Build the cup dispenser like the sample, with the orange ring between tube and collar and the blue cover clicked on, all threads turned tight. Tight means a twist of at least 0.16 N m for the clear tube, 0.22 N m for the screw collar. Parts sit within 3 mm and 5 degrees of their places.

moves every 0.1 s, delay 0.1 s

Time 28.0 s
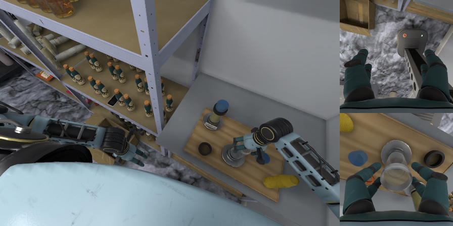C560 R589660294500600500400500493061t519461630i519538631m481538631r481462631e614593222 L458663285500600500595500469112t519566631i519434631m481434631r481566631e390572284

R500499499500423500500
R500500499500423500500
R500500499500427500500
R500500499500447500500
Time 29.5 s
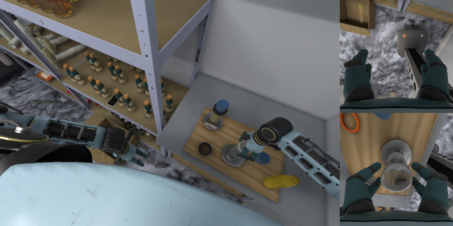C560 R589660294500600500460500408052t519467631i519535631m481534631r481466631e618588224 L458663285500600500595500469112t519566631i519434631m481434631r481566631e390572284

R500500499500549500500t500508499i500486498m500486498r500514498
R500500499500564500500t500515496i500476493m500476493r500524493
R500500499500571500500t500522494i500467489m500467489r500533489
R500500499500573500500
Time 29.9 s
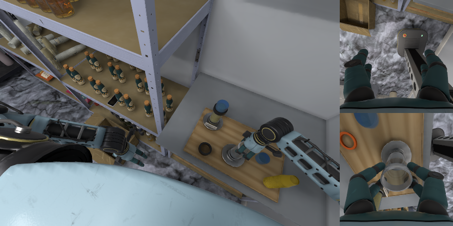C560 R590660294500600500421500439041t519472630i519529630m481529630r481471631e617591223 L458663285500600500595500469112t519566631i519434631m481434631r481566631e390572284

R500500499500574500500i500470489r500531489
R500500499500574500500e487517494
R500500499500574500500
R500500499500574500500t499517495
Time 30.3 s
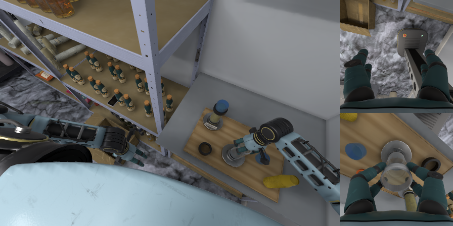C560 R590660294500600500401500516040t520472630i519528630m481529630r481471631e613595221 L458663285500600500595500469112t519566631i519434631m481434631r481566631e390572284

R500500498500574499500
R500500498500574499500
R500500498500574500500
R500500498500574500500
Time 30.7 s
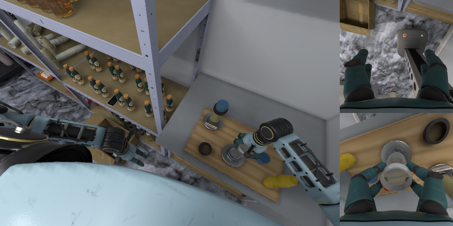C560 R590660294501600500445500584040t519472630i519528630m481529630r481471631e608601219 L458663285500600500595500469112t519566631i519434631m481434631r481566631e390572283

R500500498500574500500
R500500498500574500500
R500500498500574500500
R500499498500574500500
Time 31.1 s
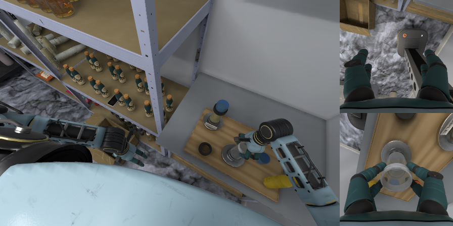C560 R589660293500600500524500597040t519472630i519528630m481529630r481471631e600607218 L458663285500600500595500469112t519566631i519434631m481434631r481566631e390572283

R500500498500574500500
R500500498500574500500
R500500498500574500500
R500500498500574500500
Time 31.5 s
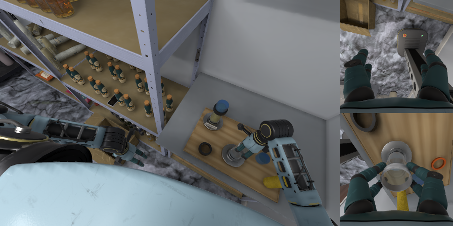C560 R589660293500600500588500548040t519472630i519528630m481529630r481471631e589613217 L458663285500600500595500469112t519566631i519434631m481434631r481566631e390572283

R500500498500574500500
R500500498500574500500
R500500498500573500500
R499499498500568500500
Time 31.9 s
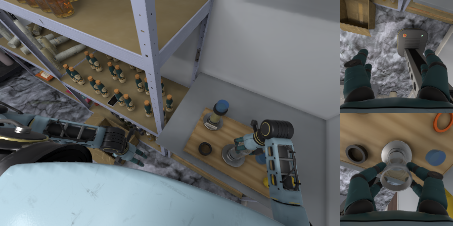C560 R590661293499600500595501468040t519472630i519528630m481529630r481471631e576617219 L458663285500600500595500469112t519566631i519434631m481434631r481566631e390572283

R499499498500561500500
R500499498500551500500
R500499499500543500500
R499499499500536500500
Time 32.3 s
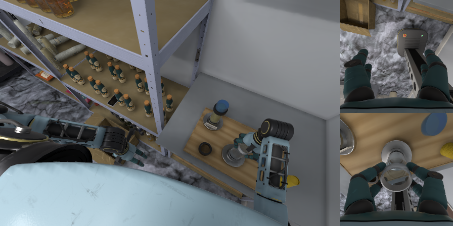C560 R590661293499600500549500413040t519472630i519528630m481528630r481471631e564619222 L458663285500600500595500469112t519566631i519434631m481434631r481566631e390572283

R499499499500530500500e485500507
R499499499500523500500
R500499499500517500500
hold
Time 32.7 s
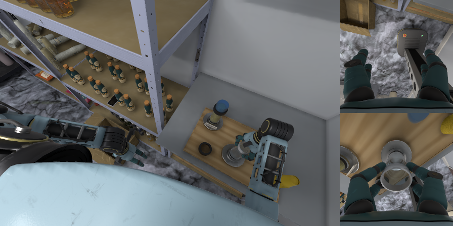C560 R589661293499600500524500403040t519472630i519528630m481528630r481471631e560619224 L458663285500600500595500469112t519566631i519434631m481434631r481566631e390572283

R499499499500505499500
hold
hold
hold
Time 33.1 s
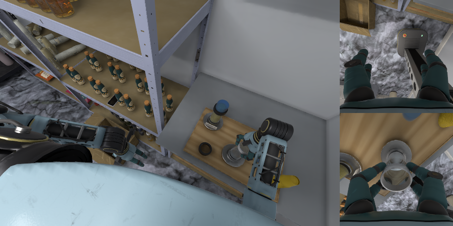C560 R590661293500600500518500402040t519472630i519528630m481528630r481471631e559619224 L458663285500600500595500469112t519566631i519434631m481434631r481566631e390572283

hold
Re508500497
R500499499501500500500e516500494
Rt499513497i500479493m500478493r500522493e519500493
R500499499501501500500t500504500i500494499m500494499r500507499
